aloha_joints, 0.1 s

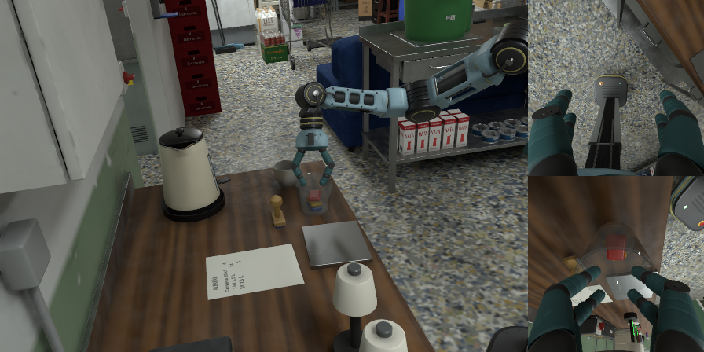R joints -17 49 51 79 -111 96 22, 333 -626 91, 38 22 -90, -51 86 0, 39, tips 19 -28 131, 19 28 131, -19 24 130, -19 -24 130. L joints 121 3 -98 82 -59 89 -14, 406 -67 321, 0 0 -100, 0 -100 0, 112, tips 19 66 131, 19 -66 131, -19 -66 131, -19 66 131. Torso joints 788. Camera 1254 -21 690, -68 -57 -46, -60 80 -10
[2.112, 0.060, -1.713, 1.434, -1.022, 1.552, -0.241, 1.00, 0.019, 0.066, 0.131, 0.019, -0.066, 0.131, -0.019, -0.066, 0.131, -0.019, 0.066, 0.131, -0.292, 0.849, 0.898, 1.381, -1.943, 1.670, 0.381, 0.35, 0.019, -0.028, 0.131, 0.019, 0.028, 0.131, -0.019, 0.024, 0.130, -0.019, -0.024, 0.130, 0.788]

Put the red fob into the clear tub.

[2.112, 0.060, -1.713, 1.434, -1.022, 1.552, -0.241, 1.00, 0.019, 0.066, 0.131, 0.019, -0.066, 0.131, -0.019, -0.066, 0.131, -0.019, 0.066, 0.131, -0.291, 0.857, 0.903, 1.386, -1.939, 1.681, 0.390, 0.35, 0.019, -0.027, 0.131, 0.019, 0.027, 0.131, -0.019, 0.027, 0.131, -0.019, -0.026, 0.131, 0.788]
